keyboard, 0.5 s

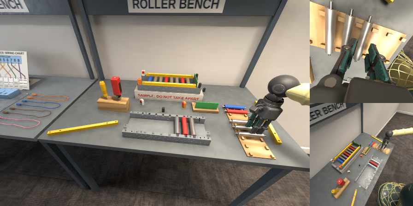R 490 472 419, 0 100 -2, -11 -2 -99, 31. Base. Camera 542, 0 61 80, 100 0 0

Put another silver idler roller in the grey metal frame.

> d2 f35 e1 z2
